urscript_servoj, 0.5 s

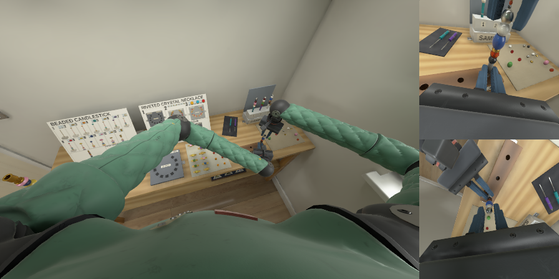R joints 36 62 -56 118 62 -87 -92, 611 -357 171, 0 0 -100, 63 78 0, 21. L joints 60 -9 -120 85 -10 -88 -65, 604 -355 73, 92 -20 -33, -21 -98 0, 10. Torso joints 900. Base. Camera 135 -11 847, 56 -2 -83, -4 -100 0
servoj([0.6249, 1.0807, -0.9776, 2.0509, 1.0854, -1.5104, -1.6089]) # right
rq_move(206) # right
servoj([1.0472, -0.1594, -2.0992, 1.4820, -0.1811, -1.5365, -1.1346]) # left
rq_move(233) # left
set_torso([0.900])
set_base([0.000, 0.000, 0.0000])

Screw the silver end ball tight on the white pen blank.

servoj([0.5953, 1.0723, -0.9386, 2.0536, 1.0720, -1.5236, -1.3274]) # right
rq_move(234) # right
rq_move(255) # left
set_base([0.000, 0.000, -0.0002])
